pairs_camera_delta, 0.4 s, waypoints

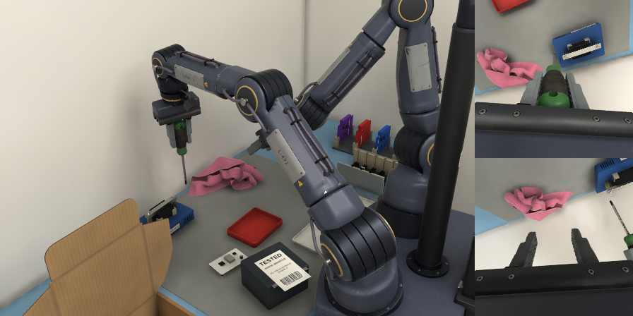R 61 -27 1436, -48 36 80, -80 20 -57, 50. L -148 -46 1403, 5 82 57, -89 30 -35, 32. Base. Camera 939, -5 -86 -52

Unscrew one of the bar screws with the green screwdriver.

R: position x=-1 y=+3 z=+28 rotation rx=-13.0 ry=+12.0 rz=+5.4 | L: position x=-34 y=+15 z=+21 rotation rx=-1.4 ry=+7.3 rz=+7.3 grip=-32 | base forward=+0 left=+0 turn_left=+0.0
